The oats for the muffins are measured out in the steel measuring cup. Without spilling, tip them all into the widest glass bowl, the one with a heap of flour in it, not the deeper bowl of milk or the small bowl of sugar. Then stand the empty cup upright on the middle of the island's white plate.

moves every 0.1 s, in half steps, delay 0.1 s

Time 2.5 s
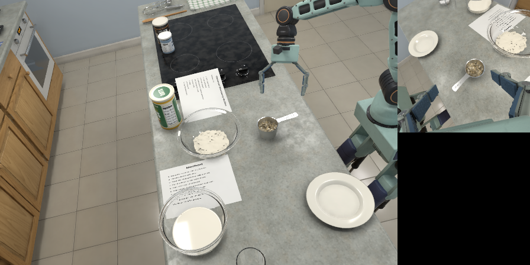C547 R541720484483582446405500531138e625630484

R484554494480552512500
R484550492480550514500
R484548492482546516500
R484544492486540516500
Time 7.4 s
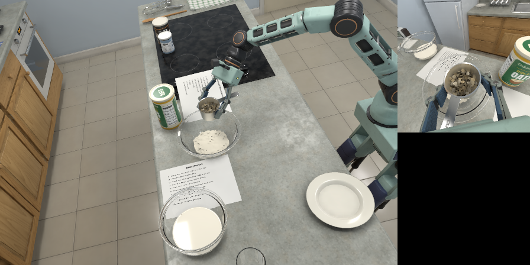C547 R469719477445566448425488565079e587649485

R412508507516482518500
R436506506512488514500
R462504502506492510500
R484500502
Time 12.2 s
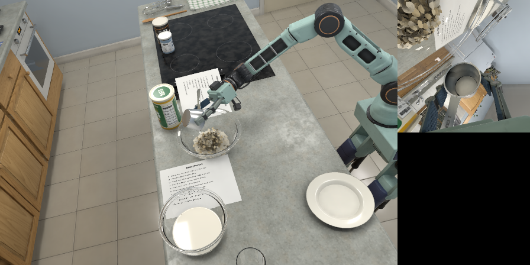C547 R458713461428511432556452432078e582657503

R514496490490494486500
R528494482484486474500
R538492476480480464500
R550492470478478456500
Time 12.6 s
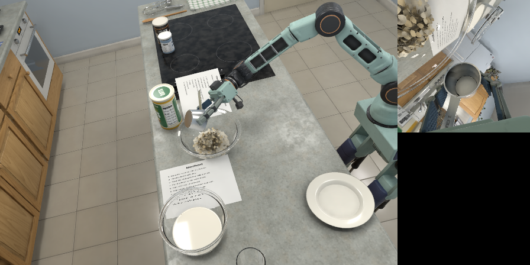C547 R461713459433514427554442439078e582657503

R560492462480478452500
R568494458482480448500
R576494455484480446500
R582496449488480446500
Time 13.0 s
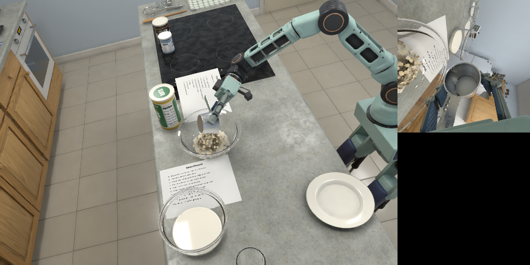C547 R474711451451522416536417457078e585654501

R588496445490480446500
R594498443494482446500
R598500439498482444500
R600502437502484444500
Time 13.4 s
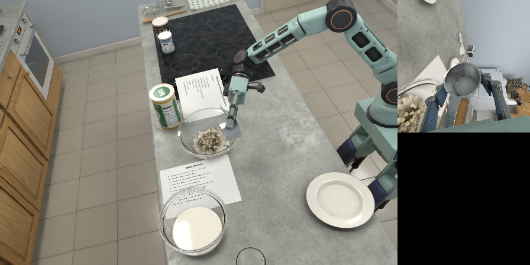C547 R493711440474531409505406466078e589649496

R602504437504484444500
R604504437508486446500
R602508437512488448500
R604512435516488450500
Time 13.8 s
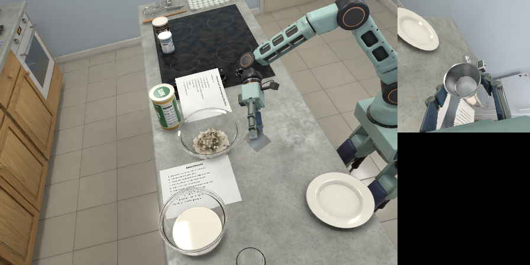C547 R514711426499540408470413462078e594644489

R602514437518490452500
R600516439522492452500
R602522439526492452500
R596528441530494454500
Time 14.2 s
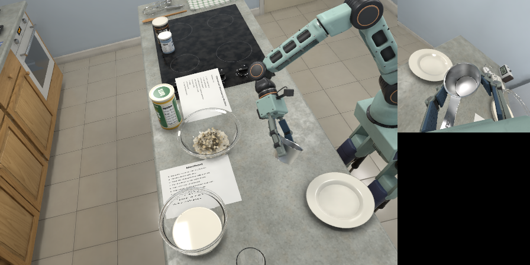C547 R537715412521549416444435448078e599640482

R596532441534496454500
R592540445540498458500
R582548451540500462500
R574560455538500468500
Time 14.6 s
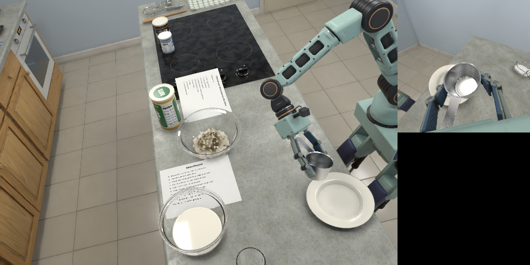C547 R558722400542559431430472434078e601639473

R564568460532500478500
R546570472518502488500
R526564484
R510546494
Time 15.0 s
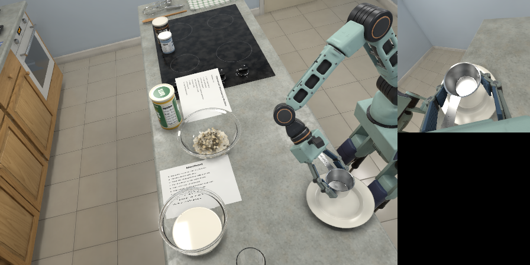C547 R572736391553564445427500431078e598641466

R504528498
R502514500
hold
hold
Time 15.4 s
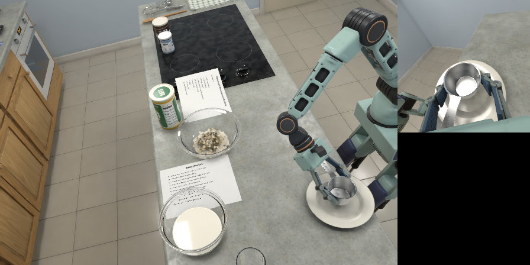C547 R574744390552564444427500432078e595643465

hold
R500500500
R500506500
R500510500500498500500
R498510500
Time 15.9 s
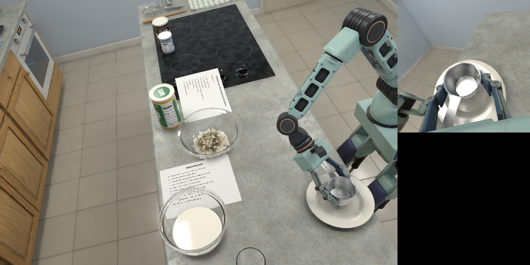C547 R574744390552564444427500432078e595644465

R498508500
R500510502
R500510502
R500510500
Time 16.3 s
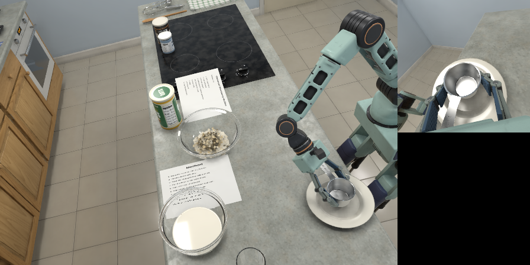C547 R573746390553564445428500431078e593645464

R500510500
R500510500
R500508500
R500508500
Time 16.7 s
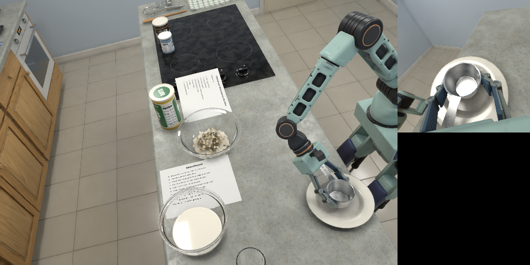C547 R573749390553564444427500431078e592646464

R500510500
R500500500
hold
hold
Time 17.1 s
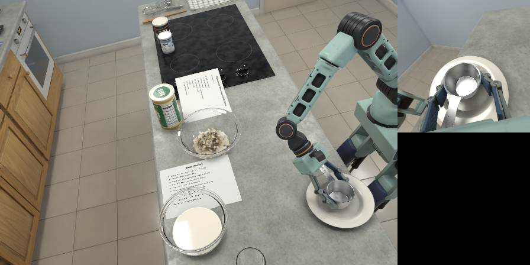C547 R573749390553564444427500431078e592646464

hold
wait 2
R500500500500500500524
hold
hold
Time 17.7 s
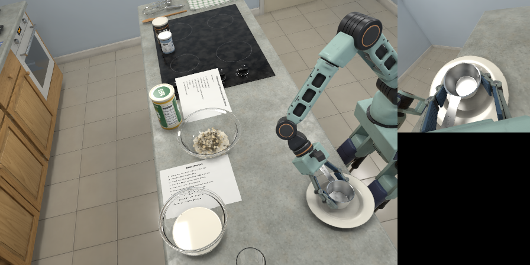C547 R573749390553564444427500431088e592646464

hold
hold
hold
R498496502
R490488510
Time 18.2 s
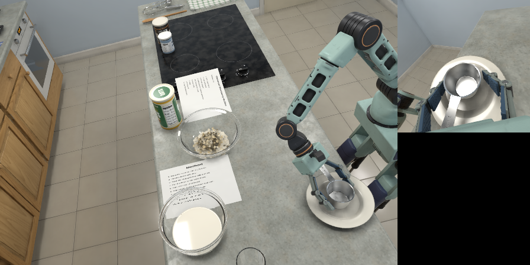C547 R573749390553564444427500431103e592646464

R480472522
R468450536
R462432542500500500518
R462420540
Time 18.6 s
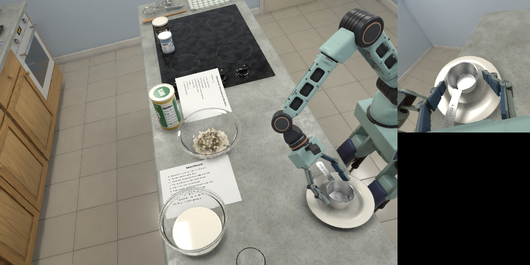C547 R569743395553564444427500431103e594644466

R468410534500500500520
R478410524
R484418516
R490440508
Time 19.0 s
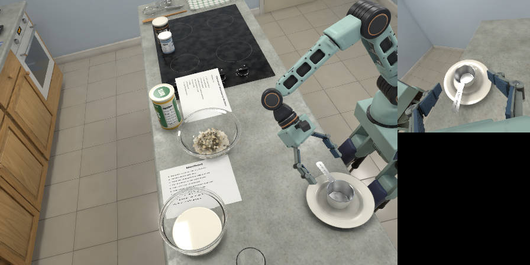C547 R562724402552565444427500432124e599640470

R498466502
R500484500
hold
hold
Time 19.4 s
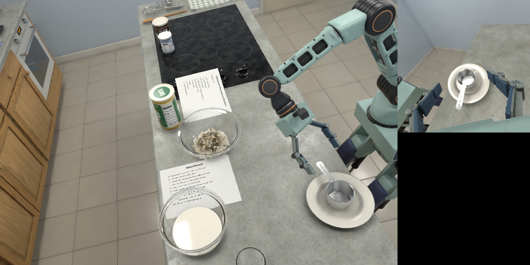C547 R561715404552565444427500431124e602639471

hold
hold
hold
hold
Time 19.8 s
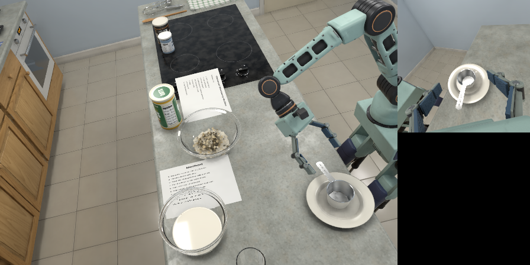C547 R561715404552564444427500431124e601639471

hold
hold
hold
hold
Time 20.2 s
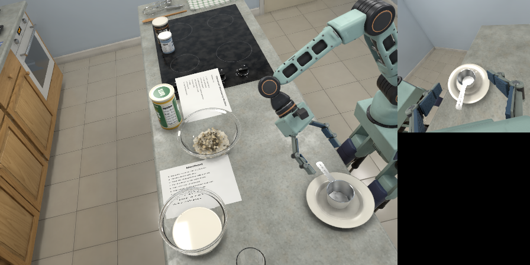C547 R561715404552564444427500431124e601639471

hold
hold
hold
hold
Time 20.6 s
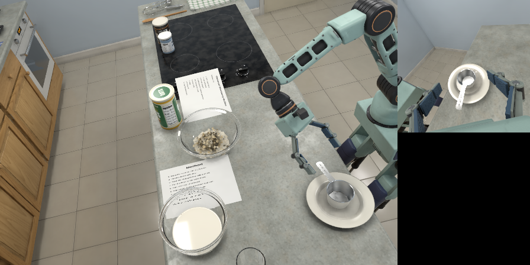C547 R561715404552564444427500431124e601639471

done
